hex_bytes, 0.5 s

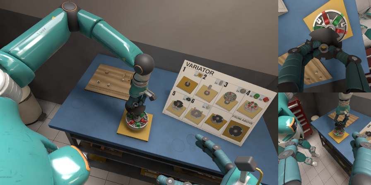R 158 358 120, -59 50 64, 76 5 65, 126, tips 0 -75 146, 12 74 147, -12 74 147. L 63 559 420, 1 100 4, -69 3 -72, 18, tips 0 18 145, 12 -17 146, -12 -18 147. Base. Camera 687, 10 75 66, 99 -14 0

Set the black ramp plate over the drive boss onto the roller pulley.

8008008008008008000008008008008008008008008008009818D78F37EF8418CDFA3800800800800800800800800800800800800
